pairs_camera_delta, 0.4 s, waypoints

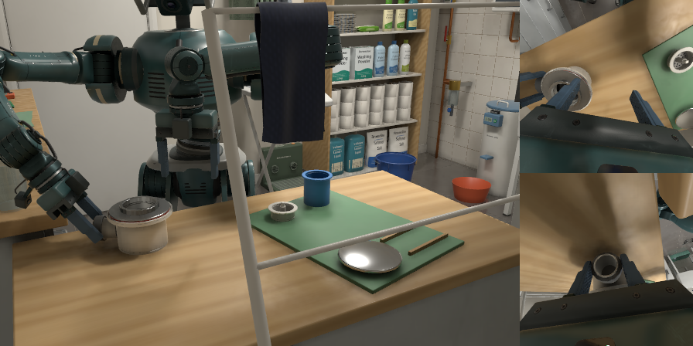R -314 110 948, 60 74 29, -6 -33 94, 50. L -139 -4 962, 0 95 33, 99 4 -12, 90. Base. Camera 444, -2 -94 -33

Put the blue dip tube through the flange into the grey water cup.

R: position x=+0 y=+0 z=+0 rotation rx=+0.0 ry=-0.1 rz=+0.0 grip=-10 | L: position x=+131 y=-17 z=+60 rotation rx=+0.0 ry=-15.4 rz=-5.5 | base forward=+0 left=+0 turn_left=+0.0
